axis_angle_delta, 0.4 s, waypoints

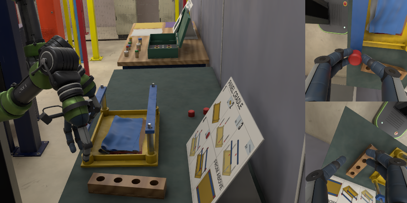R 421 -386 197, 0 0 -100, -59 81 0, 41, tips 0 -30 145, 12 29 147, -12 29 146. L 367 -157 173, -7 1 -100, 100 2 -7, 17, tips 0 17 144, 12 -15 146, -12 -18 146. Base. Camera 671 -1145 668, -7 91 -40, 100 6 -4

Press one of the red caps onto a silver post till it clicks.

right position: 0.0 0.0 0.0; gripper: 4.2; thumb: 0.0 0.0 0.0; index: 0.0 0.0 0.0; middle: 0.0 0.0 0.0
left position: 0.1 -0.1 -0.8; gripper: 0.2; thumb: 0.0 -2.0 -0.8; index: 0.0 1.9 -0.9; middle: 0.0 2.1 -0.9
